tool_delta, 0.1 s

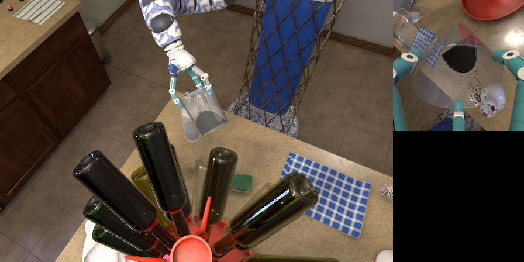R -31 731 576, 40 71 -58, -68 65 33, 111, tips 0 -63 147, 53 31 147, -57 33 147. Camera 1102, -4 86 51, 100 4 0

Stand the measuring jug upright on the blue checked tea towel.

R502486500500497493485t502532497i457471490m538480497
